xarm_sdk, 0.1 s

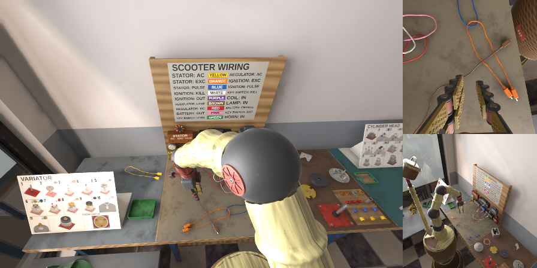R 449 81 123, -8 -19 -98, -93 36 1, 23. Base. Camera 58 170 863, 73 -21 -65, -27 -96 0
arm.set_servo_cartesian([448.8, 80.7, 123.1, 179.6, -12.0, -111.2])
arm.set_gripper_position(151)
base.move(0.0, 0.0, 0.0)

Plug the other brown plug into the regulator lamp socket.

arm.set_servo_cartesian([423.9, 71.2, 121.7, 179.6, -12.0, -121.7])
